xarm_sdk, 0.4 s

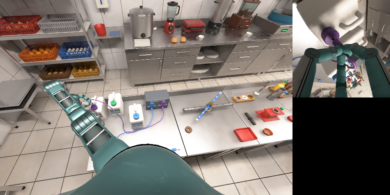R 510 389 223, 46 -38 -80, 54 -59 60, 2, tips 0 -6 149, 9 5 151, -10 6 152. Base. Camera 103 1 829, 61 1 -79, 2 -100 0
arm.set_servo_cartesian([510.3, 389.1, 222.8, 143.1, -3.7, 45.4])
arm.set_gripper_position(11)
arm.move_thumb(0.0, -5.7, 149.3)
arm.move_index(9.0, 5.2, 151.3)
arm.move_middle(-10.1, 5.8, 151.6)
base.move(0.0, 0.0, 0.0)

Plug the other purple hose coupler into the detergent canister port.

arm.set_servo_cartesian([510.0, 388.0, 200.7, 143.2, -3.4, 45.4])
arm.set_gripper_position(0)
arm.move_thumb(0.0, -6.4, 150.2)
arm.move_index(3.3, 2.4, 148.5)
arm.move_middle(-4.2, 1.9, 148.8)
base.move(0.1, 0.0, 0.0)
